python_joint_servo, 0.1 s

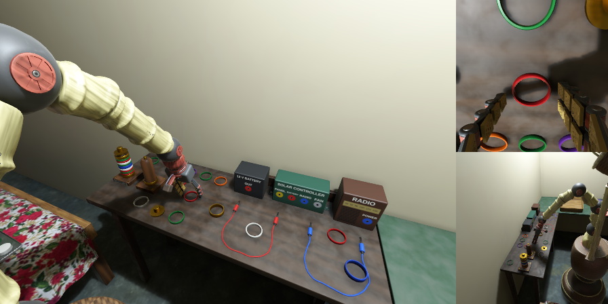R joints -27 3 36 101 0 21 1, 543 256 29, 29 14 -95, -43 90 0, 76. Torso joints 59. Camera 197 -313 630, 60 60 -53, 70 -71 -1
arm.servo_j([-0.463, 0.045, 0.624, 1.770, -0.008, 0.373, 0.026])
arm.gripper.move(0.076)
torso.move(0.059)

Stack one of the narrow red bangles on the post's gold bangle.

arm.servo_j([-0.464, 0.047, 0.627, 1.771, -0.006, 0.367, 0.024])
arm.gripper.move(0.055)
